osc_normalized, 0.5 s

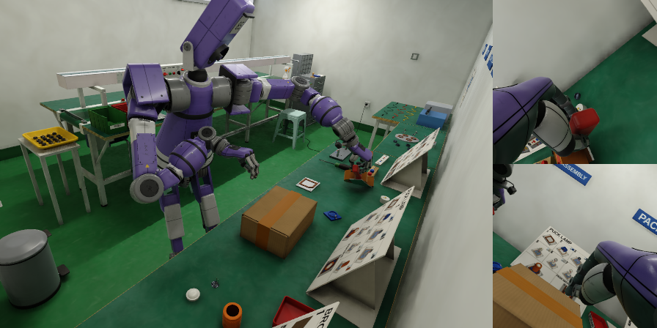R 304 110 1016, 51 29 -81, 70 40 59, 0, tips 12 51 121, 21 45 123, 4 54 126, -13 51 122. L 402 625 960, -11 22 -97, -85 -53 -3, 18, tips 19 -25 124, 21 -57 125, 5 -58 124, -11 -45 117. Base. Camera 1015 -440 1522, -72 52 -46, 55 83 8

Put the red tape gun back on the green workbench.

[0.000, 0.000, 0.000, 0.000, 0.000, 0.000, 1.00, 0.000, 0.000, 0.000, 0.000, 0.000, 0.000, 0.000, 0.000, 0.000, 0.000, 0.000, 0.000, 0.091, -0.148, -0.338, -0.098, -0.068, -0.002, 0.91, 0.024, -0.007, 0.000, 0.000, 0.000, 0.000, -0.002, -0.001, 0.006, -0.001, -0.016, 0.007, 0.000, 0.000, 0.000]
